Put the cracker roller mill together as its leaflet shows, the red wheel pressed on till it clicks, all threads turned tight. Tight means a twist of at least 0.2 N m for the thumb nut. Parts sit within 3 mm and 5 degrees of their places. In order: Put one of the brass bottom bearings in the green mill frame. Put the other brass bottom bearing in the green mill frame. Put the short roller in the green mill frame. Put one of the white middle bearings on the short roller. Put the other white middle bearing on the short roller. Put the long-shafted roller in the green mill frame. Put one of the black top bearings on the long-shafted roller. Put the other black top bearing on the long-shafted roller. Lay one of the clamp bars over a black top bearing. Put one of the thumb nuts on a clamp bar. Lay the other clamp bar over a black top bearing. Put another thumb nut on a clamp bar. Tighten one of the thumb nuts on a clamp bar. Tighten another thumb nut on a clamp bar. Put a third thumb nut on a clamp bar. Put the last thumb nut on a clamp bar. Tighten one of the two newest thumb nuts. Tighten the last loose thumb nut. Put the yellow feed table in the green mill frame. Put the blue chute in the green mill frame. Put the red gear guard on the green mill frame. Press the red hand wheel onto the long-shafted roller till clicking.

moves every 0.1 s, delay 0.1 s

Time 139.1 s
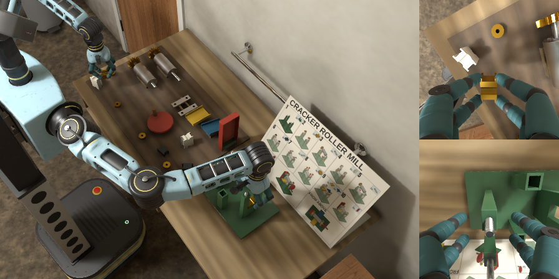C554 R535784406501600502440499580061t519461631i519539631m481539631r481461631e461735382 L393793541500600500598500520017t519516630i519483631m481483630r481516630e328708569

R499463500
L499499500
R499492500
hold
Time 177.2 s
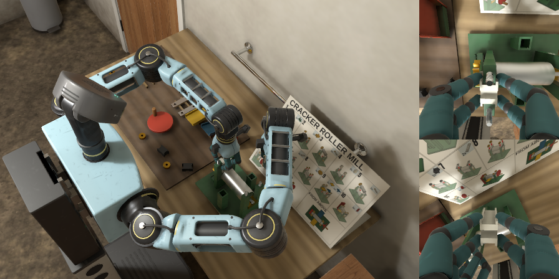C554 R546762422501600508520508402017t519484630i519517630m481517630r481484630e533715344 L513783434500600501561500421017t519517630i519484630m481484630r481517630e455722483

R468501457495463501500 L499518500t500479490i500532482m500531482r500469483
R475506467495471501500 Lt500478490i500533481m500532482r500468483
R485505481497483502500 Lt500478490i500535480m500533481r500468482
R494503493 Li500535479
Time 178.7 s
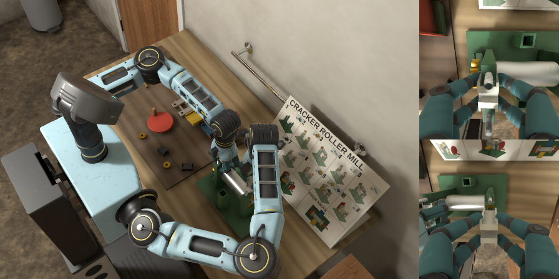C554 R534762406498600502561503421017t519484630i519517630m481517630r481484630e530719330 L512786433500600501561500421016t519516629i519483630m481487629r481513629e455724483

hold
hold
L501505503t500484494i500526488m500522489r500479490
L501502503t500495498i500509497m500508497r500493497
L501500503t500501500i500499500m500499500r500501500
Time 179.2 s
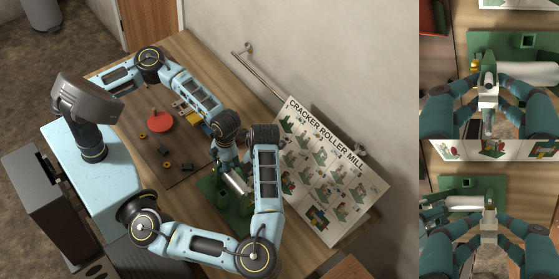C554 R535762406498600502561503421017t519484630i519517630m481517630r481484630e530719330 L512786433500600501561501421017t519516630i519483631m481487629r481513629e455724483

L501499503t500503500i500497500m500497500r500503500
L501495504t500503500i500497500m500497500r500503500
L502492504
L501489503
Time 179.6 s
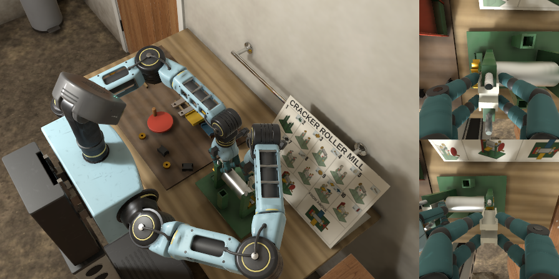C554 R535763406498600502561503421017t519484630i519517630m481517630r481484630e530719330 L512785433499600501561501421024t519520630i519480631m481482630r481518629e455724483

L500489501
L498491500m500501499r500498499
Lt500499500
Lm500502499
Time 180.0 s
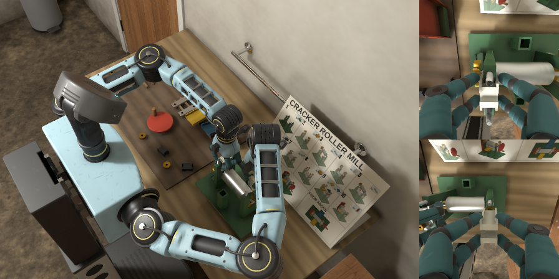C554 R535762406498600502561503421017t519484630i519517630m481517630r481484630e530719330 L513782434500600501561501421025t519520630i519479631m481481630r481519629e455722483

Rt500518493i500467480r500530484 Lr500497499
hold
Lm500503499
L499503500
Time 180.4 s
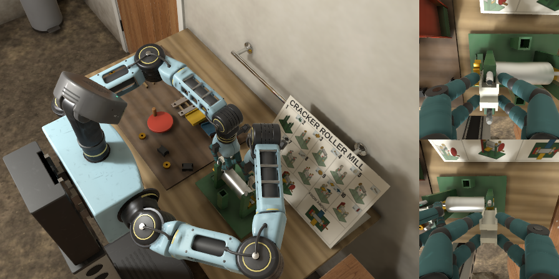C554 R535763406498600502561503421017t519483630i519516630m481516630r481483630e530719330 L513782434499600501561501421024t519519630i519479631m481481629r481519629e455722483

Ri500469481m500468481r500530484 L499506501r500496499
L499508501
L498508501m500503499
L498509500r500496498
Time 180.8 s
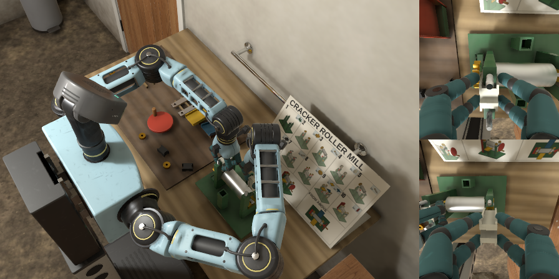C554 R535763406498600502561503421017t519483630i519516630m481516630r481483630e530719330 L513784434499600501561501421024t519519630i519479631m481481629r481518629e455723483

L498511500m500504499
L498512500r500495498
Rt500518493i500469482m500469482r500529484 L499511501
L499507500
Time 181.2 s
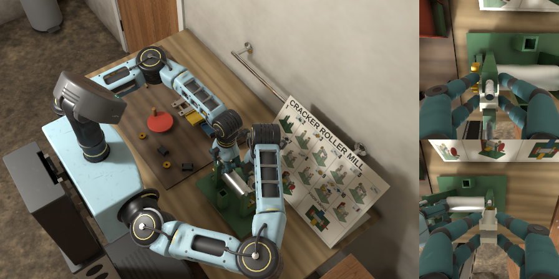C554 R535763406498600502561503421017t519483630i519516630m481516630r481483630e530719330 L513788434499600501561501421024t519519630i519479631m481482629r481518629e455725483

hold
L498500500r500495499
Lm500504499
hold
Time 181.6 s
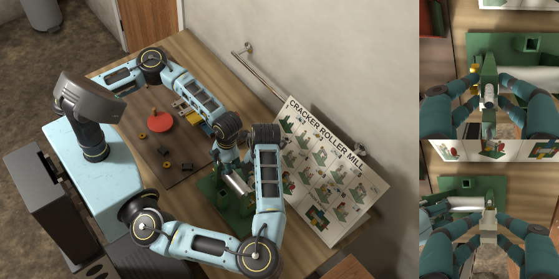C554 R535763406498600502561503421017t519483630i519516630m481516630r481483630e530719330 L513789434499600501561501421024t519519630i519479631m481482629r481518629e455726483

Lt500506500i500494500m500498500r500501500
Lt500519501i500482500m500481501r500518501
L498499501t499522501i500479500m500473501r500526501
L498498501498500499500m500478501r500523501
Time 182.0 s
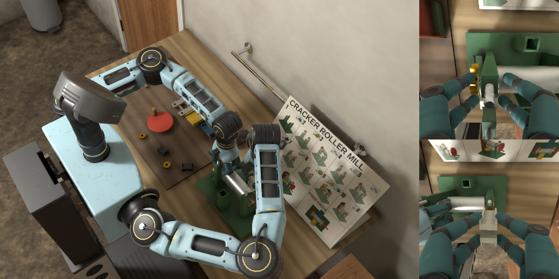C554 R535763406498600502561503421017t519483630i519516630m481516630r481483630e530719330 L513789434499600501561501421046t519531631i519469631m481473630r481526630e455726483

L498498501497500498500m500489501r500512501
L498498501496500497500m500497500
L497498502496500496500
Ri500470483 L497498503495500496500
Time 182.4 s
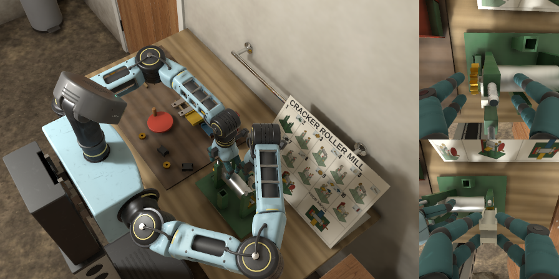C554 R535763406498600502561503421017t519483630i519516630m481516630r481483630e530719330 L513789434502600497561496421068t518542631i519458631m481457631r481543631e454726485

L496499503495500497500
L496501503495500497500
L496502504496500497500
L497504502496500497500
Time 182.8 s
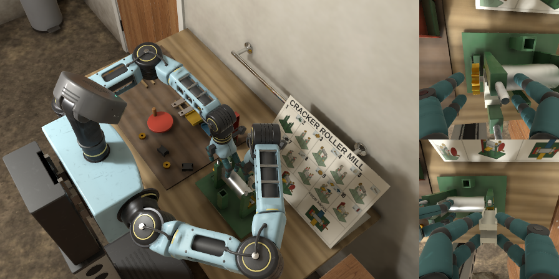C554 R535763406498600502561503421017t519483630i519516630m481516630r481483630e530719330 L512789435507599491561489421069t518542631i519457631m481457631r481543631e451727489

L498506501496500497500t500501500
L499507499496500497500
L500506499497500498500
L501504498
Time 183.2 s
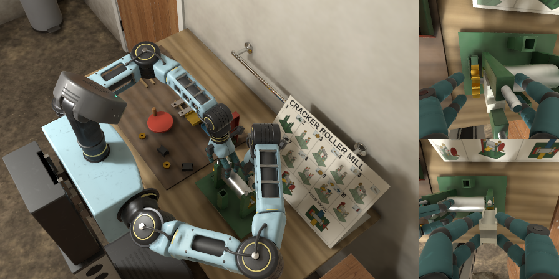C554 R535763406498600502561503421017t519483630i519516630m481516630r481483630e530719330 L512791435510599487560483422069t518543631i519457631m481457631r481543631e449729492

L501502498
hold
hold
hold
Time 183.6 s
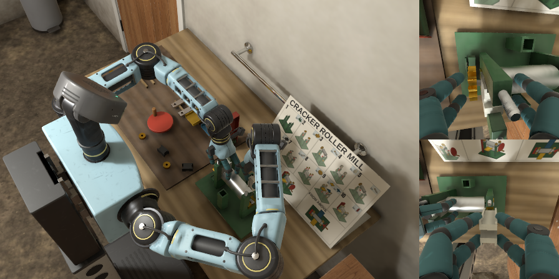C554 R535763406498600502561503421017t519483630i519516630m481516630r481483630e530719330 L513792434511598486560482422070t518543631i519457631m481457631r481543631e449730492

L499500499
L500500498
L501499497
L501499497
L501499497
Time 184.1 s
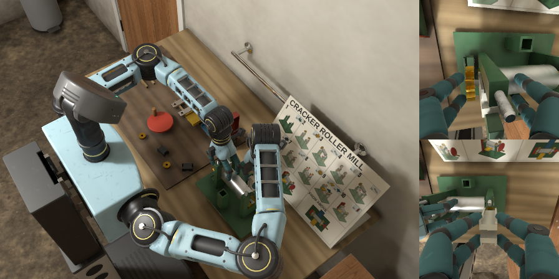C554 R535763406498600502561503421017t519483630i519516630m481516630r481483630e530719330 L513792433511598486560482422070t518543631i519457631m481457631r481543631e450730492

Le501497498
hold
hold
hold
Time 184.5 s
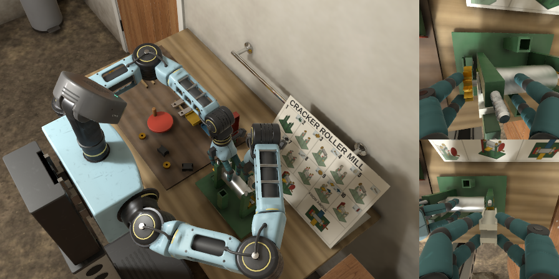C554 R535763406498600502561503421017t519483630i519516630m481516630r481483630e530719330 L514792433511598486560482422071t518543631i519456631m481456631r481543631e450729491

L500499499
L500499498m500501501
Li500502501
L500500498
Lm500503501
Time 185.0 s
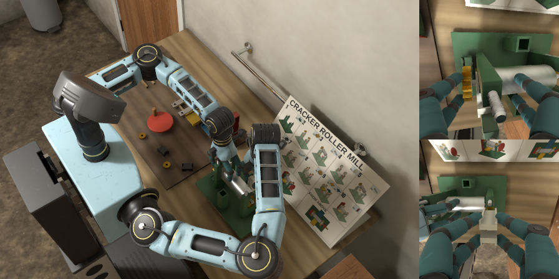C554 R535763406498600502561503421017t519483630i519516630m481516630r481483630e530719330 L514792433511598486560482422072t518543631i519455631m481455631r481543631e451729490

Li500504500m500504500
Lm500505500
Li500505500
Lm500506500
Li500506501
Li500506500
L500500498i500506500m500506499
L501500497i500506500
Li500506500m500507500
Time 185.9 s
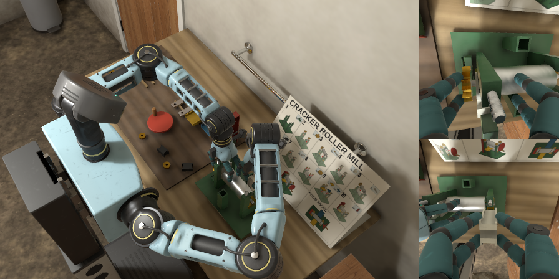C554 R535763407498600502561502421017t519483630i519516630m481516630r481483630e530719330 L514792432511598486560483422071t518543631i519455631m481455631r481543631e451729490

L501499497499500499500i500507500m500507500
hold
Li500508500m500508500
hold
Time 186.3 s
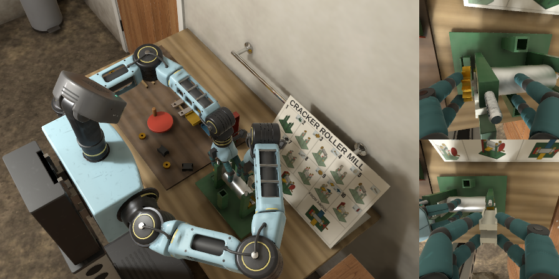C554 R535763407498600502561502421017t519483630i519516630m481516630r481483630e530719330 L514792432511598486560482422071t518543631i519455631m481455631r481543631e451729490

Li500508500
Lm500508500
hold
hold
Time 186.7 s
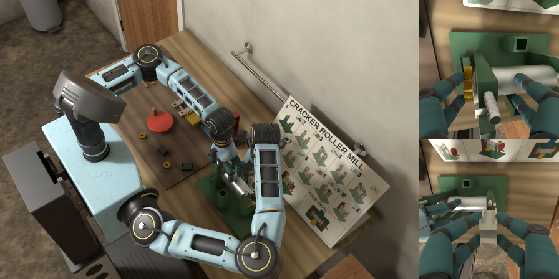C554 R535763407498600502561502421017t519483630i519516630m481516630r481483630e530719330 L514792432511598486560482422070t518543631i519457631m481457631r481543631e451729490

R506498489 L497494502501500501500t500494500i500504500m500504500r500495500
R515497477 L495487504503500502500i500501500m500502500
R524495464e489507474 L495473504506499504500t500494500m500500501r500495500
R528494458 L496461503509499506500t500499500i500502500m500503500r500499500
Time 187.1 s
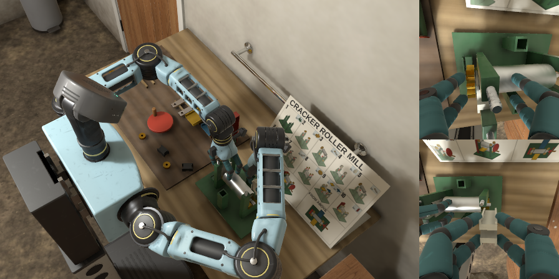C554 R539762402498600502561503421017t519483630i519516630m481516630r481483630e529720327 L514789433510599487560484422063t518538631i519459631m481459631r481539631e451728490

R527494461 L498451501509499507500t500491500i500516499m500516499r500486499
R522495468 L499450499508499506500t500499500i500505500m500504500r500498500
R513496481 L501460497505495504500t500492499i500512499m500512499r500487498
L502474496503488503500t500503500i500497500m500496500r500504500
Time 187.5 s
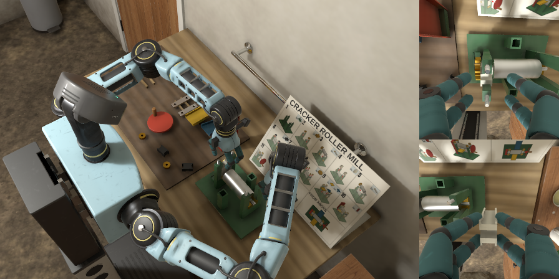C554 R549760389498600503561503421017t519483630i519516630m481516630r481483630e525723318 L513773433502600498562497422050t518533631i519467631m481467631r481532631e453719485

L504488494502477502500
L505496491501466501500
R499499500 L508501487500455500500
L510502484500446500500
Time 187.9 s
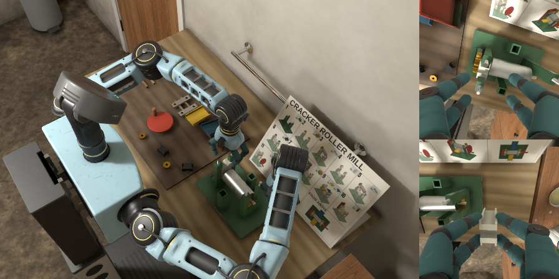C554 R550760388498600502561503421017t519483630i519516630m481516630r481483630e525724317 L515768431500600500584500445054t518535631i519465631m481465631r481535631e455715479

L511502482500441500500
L511502482500439500500
L510502484500443499500
L509503486500450499500
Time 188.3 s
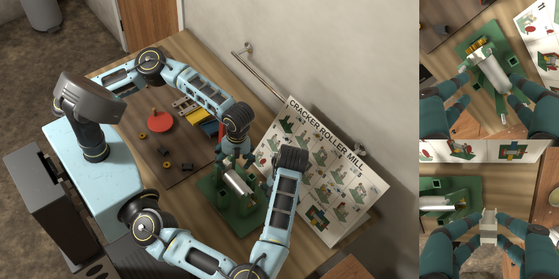C554 R550760388498600502561503421017t519483630i519516630m481516630r481483630e525724317 L520769424499600500599501515055t518535631i519465631m481464631r481536631e458714471

L506506490500461499500
L504511492500472500500
L502525496500484500500
L500539498500492500500
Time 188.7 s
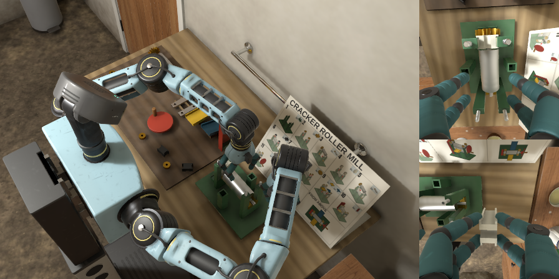C554 R550760388498600502561503421017t519483630i519516630m481516630r481483630e525724317 L523773420500600500581500558055t518535631i519465631m481464631r481536631e460715465

L499548499
L498548500
L498539500
L498529500
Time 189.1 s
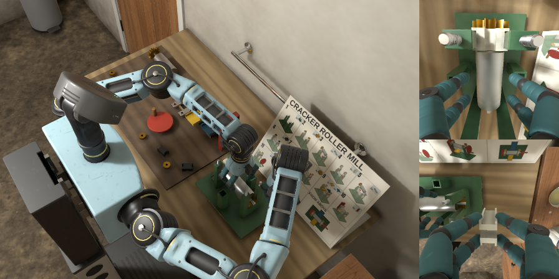C554 R550760388498600502561503421017t519483630i519516630m481516630r481483630e525724317 L523789420499600500579501562055t518535631i519465631m481464631r481536631e462722465

L498522500
L498518500
L498511501
hold
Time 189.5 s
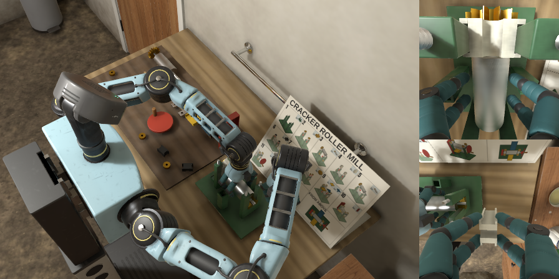C554 R550760388498600502561503421017t519483630i519516630m481516630r481483630e525724317 L523798420500600500579500562055t518535631i519465631m481464631r481536631e463726465

Ri500471484
L498500500
hold
Lm500498501
hold
R498499500
R496498499
Lm500498500
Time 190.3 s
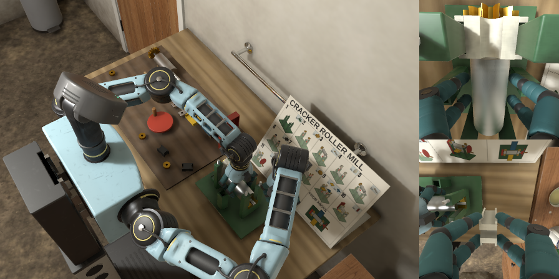C554 R550760388498600502561503421017t519483630i519516630m481516630r481483630e525724317 L524798420500600500579500562055t518535631i519465631m481465631r481536631e463727465

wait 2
Lt500499500i500501500m500499500r500499500
Lt500495500i500505500m500505500r500495500
hold
Lt500495500i500505500m500505500r500495500
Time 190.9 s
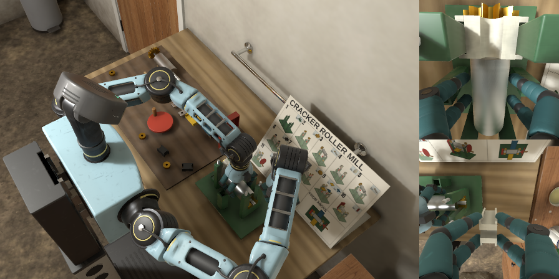C554 R549760387498600502561503421017t519483630i519516630m481516630r481483630e524724317 L523798420500600500579500562052t518534631i519466631m481466631r481535631e463727465

Lt500501500i500505500m500505500r500495500
Lt500493499i500511498m500512497r500489498
Lt500480495i500529491m500530490r500470491
Lt500468488i500543479m500544478r500455478
Lt500467487i500546476m500546475r500453475
hold
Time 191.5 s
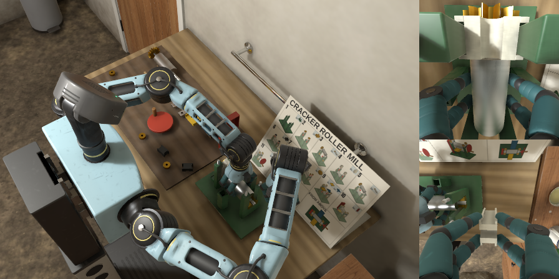C554 R549760387498600502561503421017t519483630i519516630m481516630r481483630e524724317 L524799420500600500579500562043t518530630i519471631m481471631r481530631e463727465

L498498500m500547475
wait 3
L497497501
L497497502
hold
L496498502
hold
